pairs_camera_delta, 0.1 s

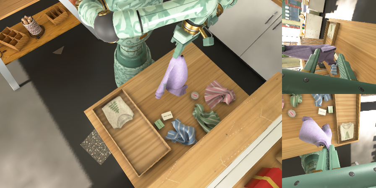R 143 -158 659, -19 53 83, -69 53 -50, 4. L 275 -326 853, -71 67 22, 35 6 93, 44. Base. Camera 1011, -1 -34 -94

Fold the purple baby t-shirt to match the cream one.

R: position x=+0 y=+1 z=+0 rotation rx=+1.3 ry=+3.2 rz=+7.3 grip=-3 | L: position x=+0 y=+0 z=+0 | base forward=+0 left=+0 turn_left=+0.0
